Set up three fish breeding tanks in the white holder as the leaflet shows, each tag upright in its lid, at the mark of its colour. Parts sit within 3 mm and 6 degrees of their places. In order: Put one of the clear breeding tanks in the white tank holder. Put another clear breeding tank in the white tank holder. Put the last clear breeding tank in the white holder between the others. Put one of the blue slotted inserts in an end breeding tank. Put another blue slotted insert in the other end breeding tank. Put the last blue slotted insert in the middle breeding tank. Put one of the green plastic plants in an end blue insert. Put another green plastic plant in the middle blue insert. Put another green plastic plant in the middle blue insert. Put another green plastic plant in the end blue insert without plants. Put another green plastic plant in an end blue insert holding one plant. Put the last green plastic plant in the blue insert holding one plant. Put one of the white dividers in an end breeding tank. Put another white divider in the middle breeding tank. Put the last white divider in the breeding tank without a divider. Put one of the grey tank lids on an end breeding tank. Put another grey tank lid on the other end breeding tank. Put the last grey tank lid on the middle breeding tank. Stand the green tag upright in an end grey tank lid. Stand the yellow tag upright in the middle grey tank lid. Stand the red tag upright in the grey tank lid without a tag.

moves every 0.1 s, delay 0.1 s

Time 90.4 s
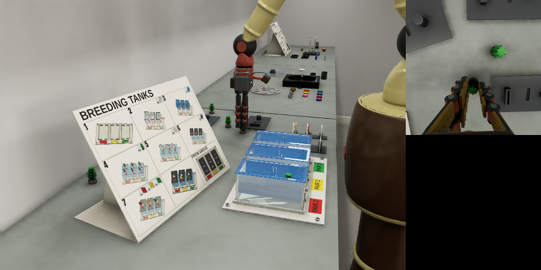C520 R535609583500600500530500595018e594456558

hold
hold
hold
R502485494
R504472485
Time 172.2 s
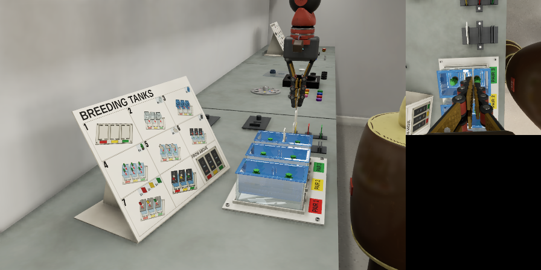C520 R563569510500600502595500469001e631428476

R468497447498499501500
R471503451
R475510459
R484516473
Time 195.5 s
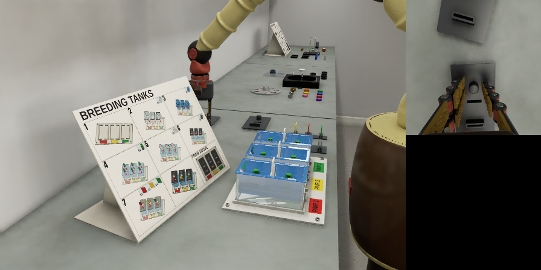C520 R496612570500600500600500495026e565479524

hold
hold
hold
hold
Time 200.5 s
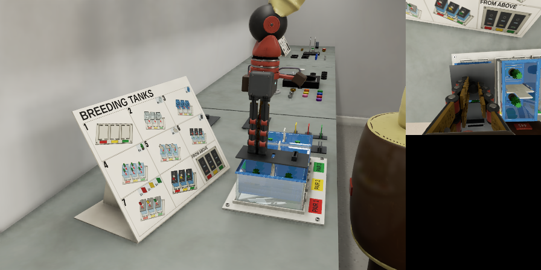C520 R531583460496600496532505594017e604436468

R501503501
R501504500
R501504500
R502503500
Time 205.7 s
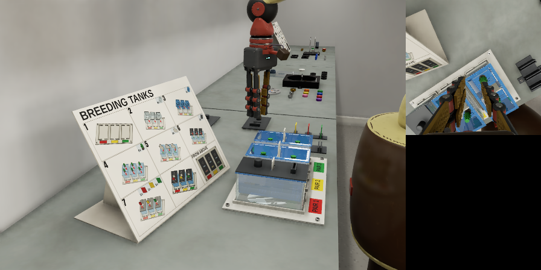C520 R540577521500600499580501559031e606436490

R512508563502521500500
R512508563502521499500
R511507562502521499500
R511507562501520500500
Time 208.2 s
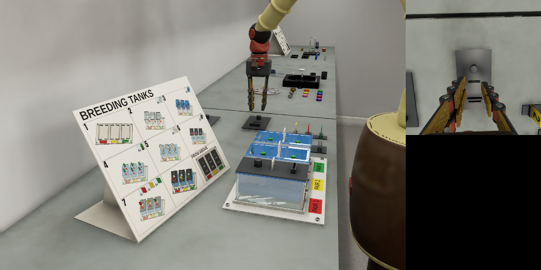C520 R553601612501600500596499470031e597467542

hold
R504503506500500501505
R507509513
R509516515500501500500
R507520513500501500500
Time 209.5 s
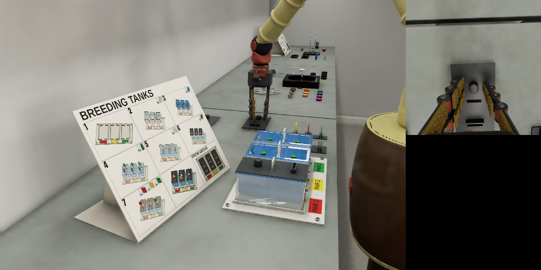C520 R555612619500600500595500470036e596476549

R501498499500500500473
hold
hold
hold
hold
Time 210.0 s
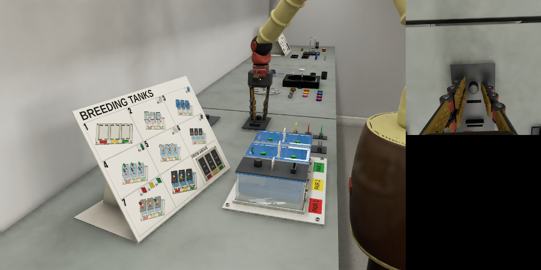C520 R555612619500600500595500470023e596476549

hold
hold
hold
hold
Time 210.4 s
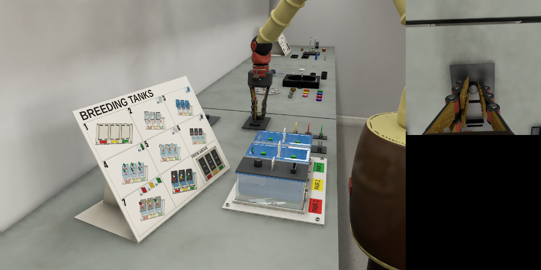C520 R555612619500600500595500470017e596476549

hold
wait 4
R501497498
hold
hold
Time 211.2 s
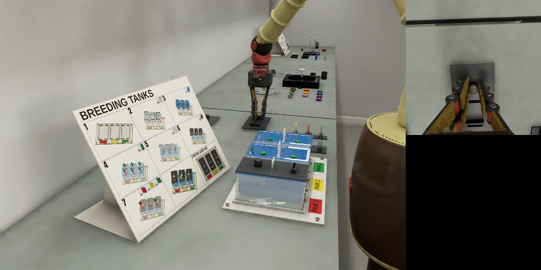C520 R556612619500600500595500470017e597476549

hold
R499492486500497500500
R498486472501493501500
R497480459501488501500
R497476451500484500500
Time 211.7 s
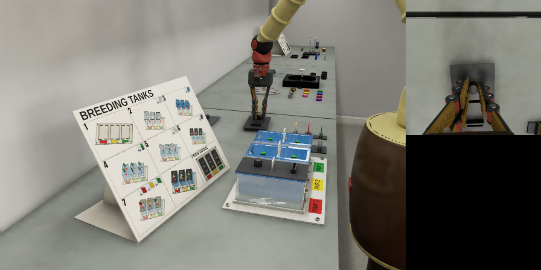C520 R555609611499600501597501477017e597468542

R497475447499480500500
R496475446499477501500
R496476445499475501500
R496474444499473500500
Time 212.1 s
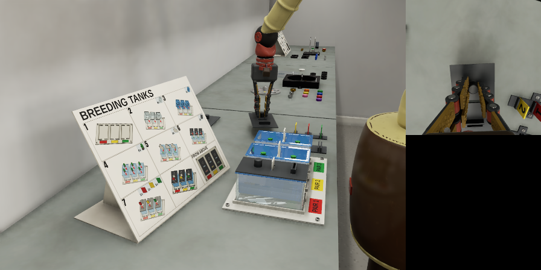C520 R554599589498600502600502507017e600454526

R496474444499472500500
R495474444499471501500
R496475444498470501500
R496475444498470501500
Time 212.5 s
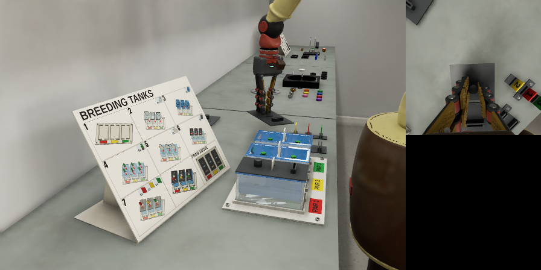C520 R552589565497600501588502548017e605443509

R496475444498472501500
R495475444498473501500
R495477444498474500500
R496479444498475500500
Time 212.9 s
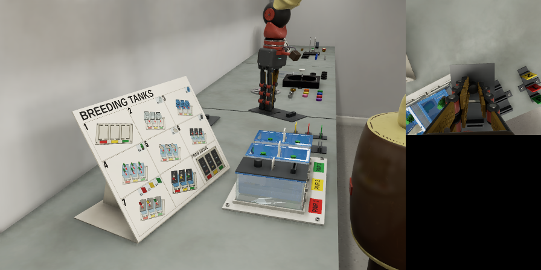C520 R551580544495600499565503576017e611436497

R496485446498479501500
R497491451498483501500
R498503463498487500500
R498513475498491500500
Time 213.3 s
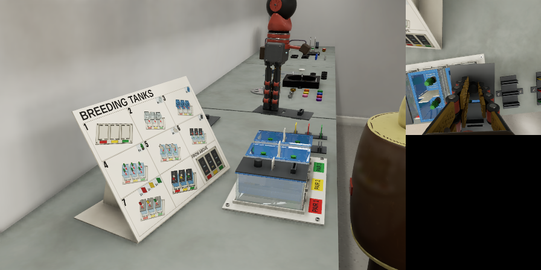C520 R550574519495600498536504593017e617432485

R499519488498495500500
R500517497
R501510500
hold
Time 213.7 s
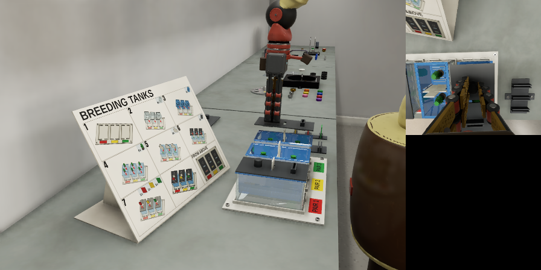C520 R549582514496600495530505595017e613434486

R502498500
hold
hold
hold
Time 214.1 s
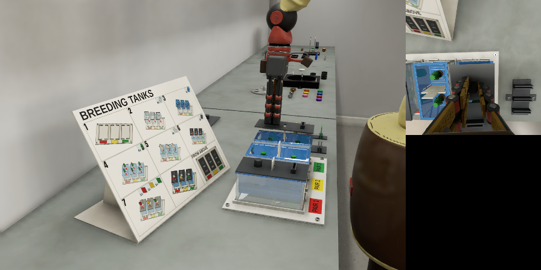C520 R549582514496600496530505595017e613434486

R501499501
R501499502
hold
hold
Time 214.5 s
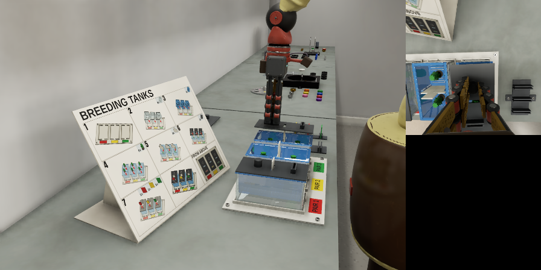C520 R549583514496600496530505595017e613434486

hold
R501499501501500500500
R502500501
R502501501
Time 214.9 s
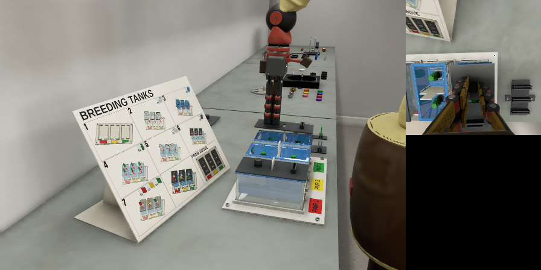C520 R549583515496600496530505595017e613434486

R502503501
R501504501
R501504500
R501504500
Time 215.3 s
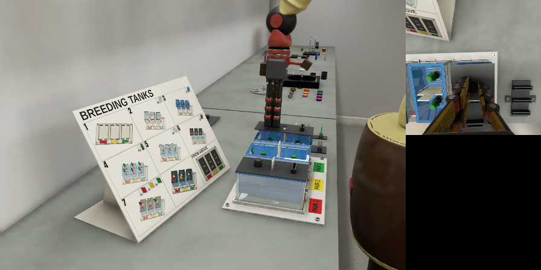C520 R549585515496600496530505595017e611435487

R501504499
R501504499
R500504500
R500504500
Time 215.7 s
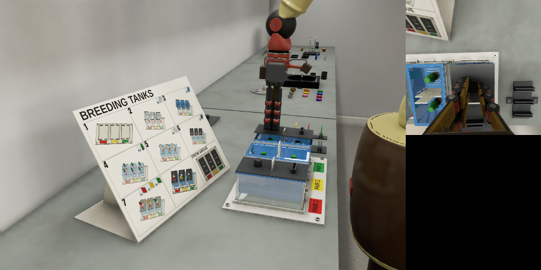C520 R549588515496600496530505595017e609436488

R501504500
R502504500
R502502499
R503499499
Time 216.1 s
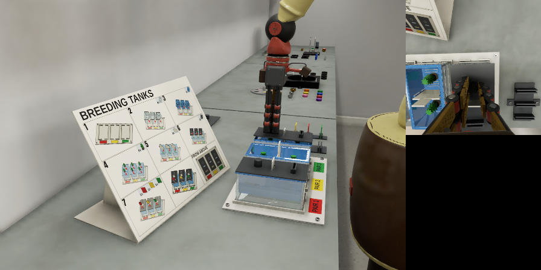C520 R549590514496600496530505595017e608437489

R502499500500500499500
R501500501499500498500
R500501501500500498500
R500500502501500499500
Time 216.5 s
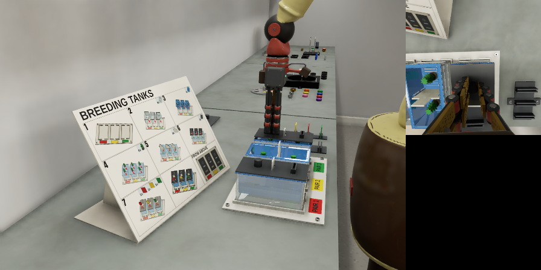C520 R549590515498600496530505595017e607438489

R501500500503500499500
R501500499504500498500
R501501499503500499500
R501501500502500500500
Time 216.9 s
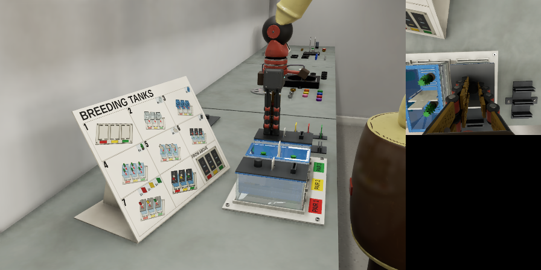C520 R549591515500600500530500595017e606438488

hold
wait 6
R502499500500500500514
hold
hold
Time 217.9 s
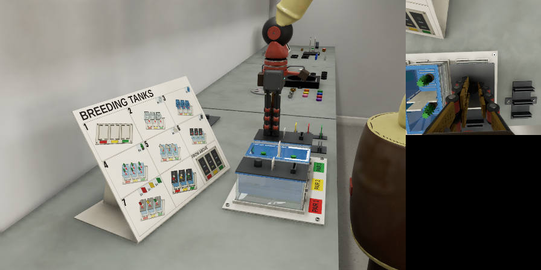C520 R549591514500600501530499595017e606438488

hold
hold
hold
hold
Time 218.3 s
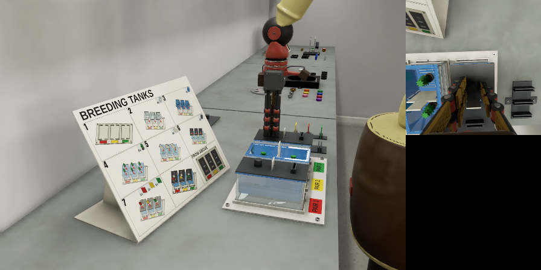C520 R549592514500600501530499595031e606438488

hold
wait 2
R501483501500501500500
R499468503500503500500
R495462512500507500500
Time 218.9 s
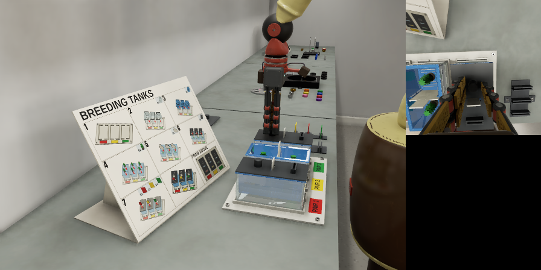C520 R549585515500600501532499595031e610435486

R491466524500511500500
R483475539500515500500
R476485551500518500500
R474496557500522499500
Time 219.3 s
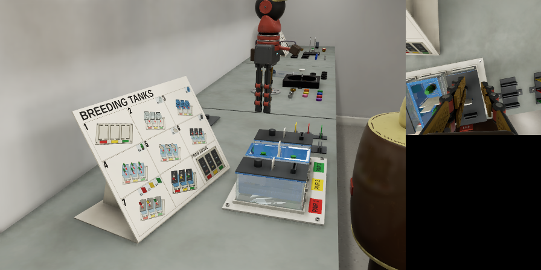C520 R542574530500600501551499586031e608435491

R475503559500525500500
R476507558500526500500
R476508557501527500500
R475509556502528501500
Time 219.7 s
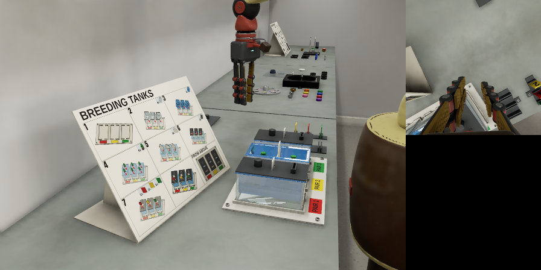C520 R530577555501600499580499561031e595444506

R474509556502529501500
R474510556501529501500
R474510557501528501500
R475510557502527501500
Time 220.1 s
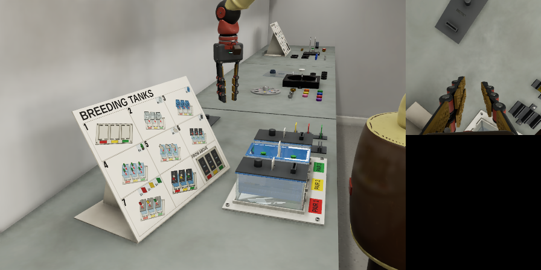C520 R517582579501600499598499522031e584457522

R475511556502527501500
R475513555502525501500
R475516553502523501500
R477521548502519501500
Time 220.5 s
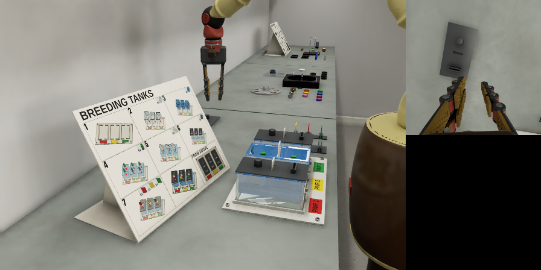C520 R506588603501600499599499485031e575476537

R481526541501516501500
R487526526501511501500
R494522513502507501500
R498511504
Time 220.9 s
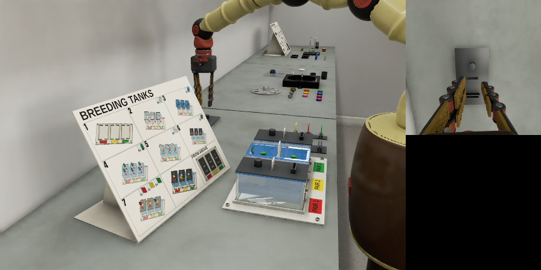C520 R499599616501600499595499468031e569495545

hold
R501498498
R501499498500500500500
hold
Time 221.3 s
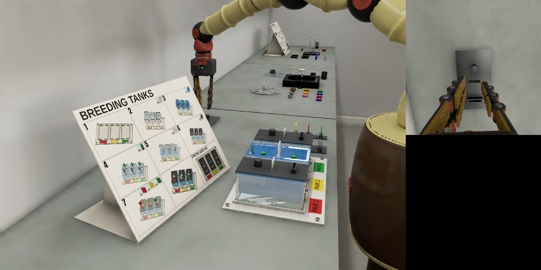C520 R499600616500600500594500467031e569495545

hold
hold
hold
R501497498
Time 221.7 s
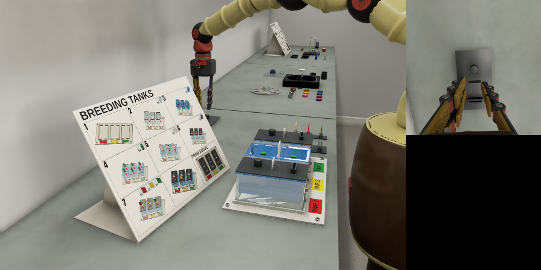C520 R499600617500600500594500467031e569496546

R501496497
hold
hold
hold
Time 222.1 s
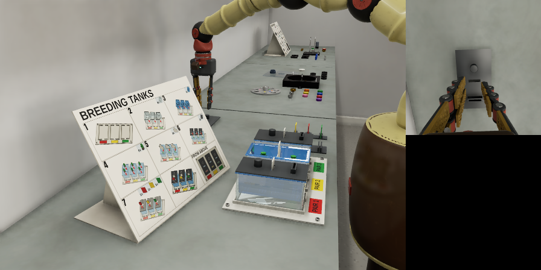C520 R499600616500600500594500467031e569495545

R504503505500500500505
R507509512
R509517515
R508520512
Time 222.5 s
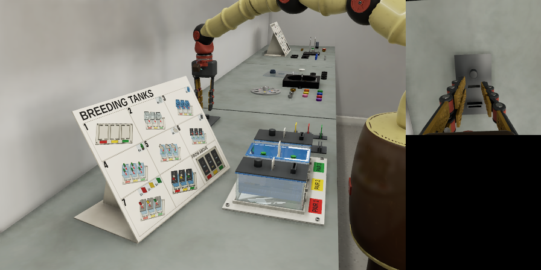C520 R501604621500600500594499467032e570501548

R505520505
R502515501
R501508498
hold
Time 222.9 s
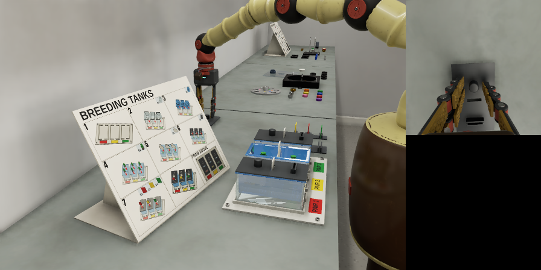C520 R502612623501600500594499467036e569506550

hold
hold
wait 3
R501498499
hold
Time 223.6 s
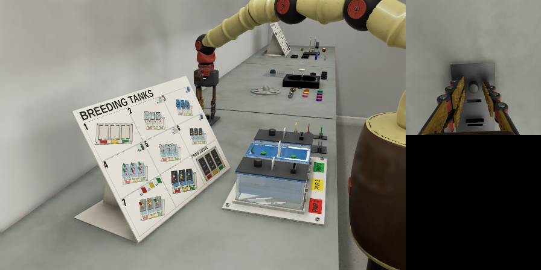C520 R502612623500600500594500467036e569506550

hold
R501498498
hold
R501498498501500500473
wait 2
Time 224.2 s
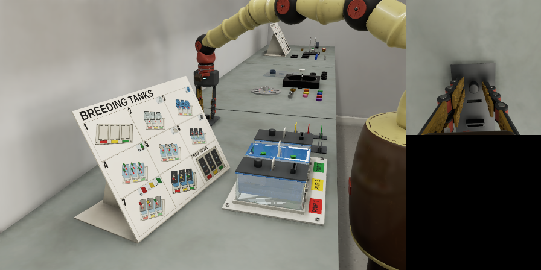C520 R502612623500600500594500467036e569506550

hold
hold
hold
hold
